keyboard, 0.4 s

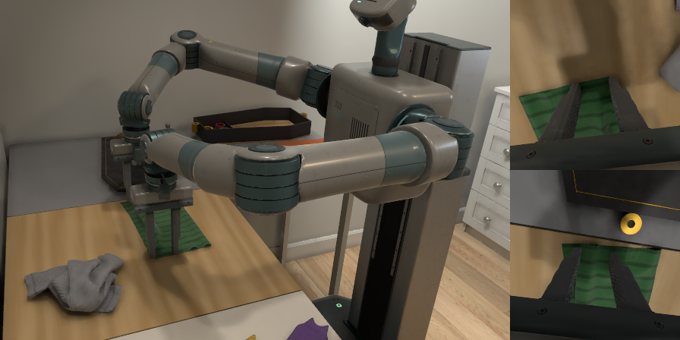R -286 642 1180, 0 100 0, 91 0 42, 42. L -177 649 938, 0 100 0, -92 0 -39, 42. Base. Camera 1423, 2 42 91, 100 -6 0

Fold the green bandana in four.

R> a4 r2 s3
